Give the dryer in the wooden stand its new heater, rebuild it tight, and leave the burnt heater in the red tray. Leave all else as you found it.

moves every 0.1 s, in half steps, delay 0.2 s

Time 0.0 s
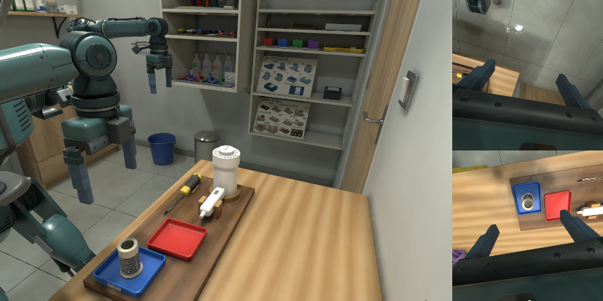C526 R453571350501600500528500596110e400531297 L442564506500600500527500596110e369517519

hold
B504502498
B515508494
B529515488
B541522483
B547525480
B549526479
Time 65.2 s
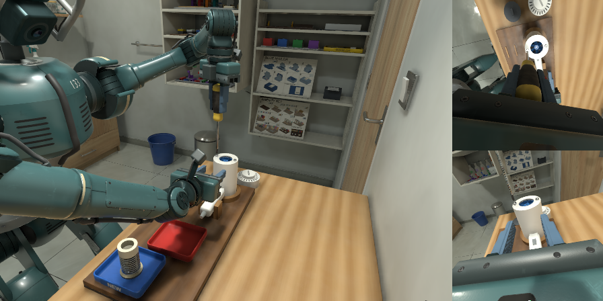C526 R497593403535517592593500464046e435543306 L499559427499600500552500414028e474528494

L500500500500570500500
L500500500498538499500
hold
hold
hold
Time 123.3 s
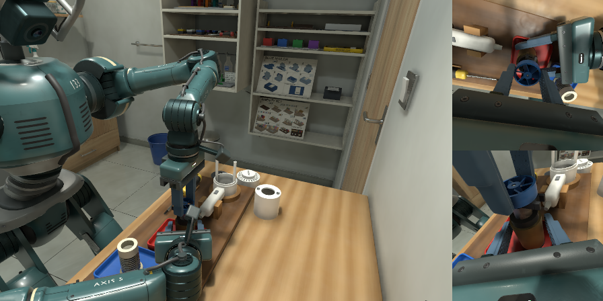C526 R482616375489531594599500512049e418589298 L483600371500600500464500407044e488534446

hold
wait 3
R500506500
R500512500
R500514500 L502496501
L502488501
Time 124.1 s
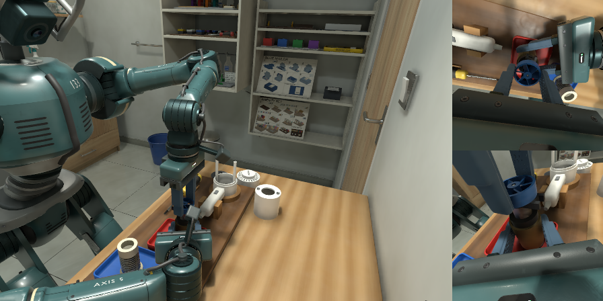C526 R482616375489531595599500512045e418589298 L483600371500600500464500407044e488534445

L502480501
L501474498
L501474498
L501476498
L502482501
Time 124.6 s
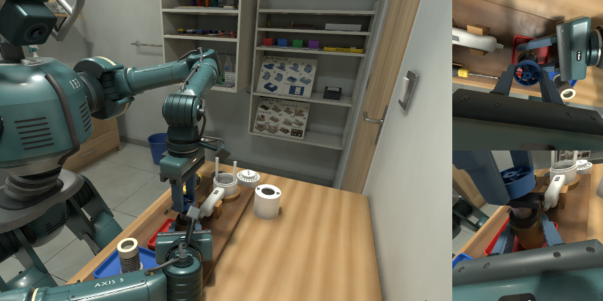C526 R482616375489530595599499512045e418589298 L483596371500600500464500407044e488532446

L502486501
hold
L500498500
hold
hold
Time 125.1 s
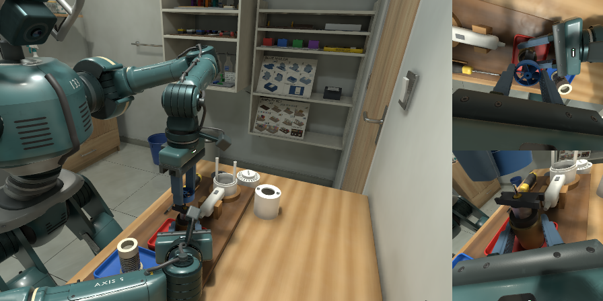C526 R482616375489530595599499512045e418589298 L483593371500600500464500407044e487531446

hold
R498506499 L519502501
R498502499499500502510 L540502500
R498500499 L574502502e503508499
R500498500500500500500 L601500503e503510499
L618500503e502514488
L619506501e502520477
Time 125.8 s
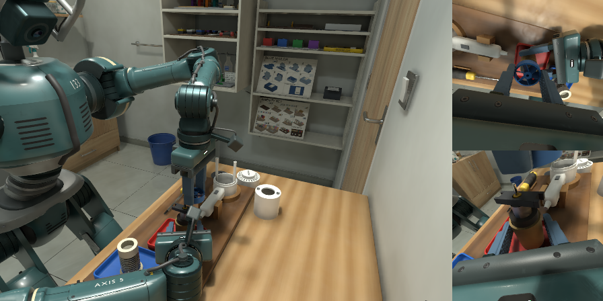C526 R482616375488531594599500512055e418589298 L495593372499600500464500407044e488533446

R500498500504500500500 L604524502e501524473
R500498500510500502500 L580546504
R500500500512500502500 L546578502
R500500500510500502478 L518600498
R500498500506500500500 L503612499
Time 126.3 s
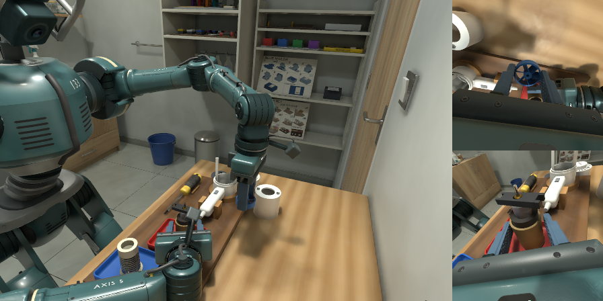C526 R482616375488526596599500512055e417590299 L521602373499600500464500407044e489541440

L500606500e501548492
L498586499
L498562499
L498542499
L500526500
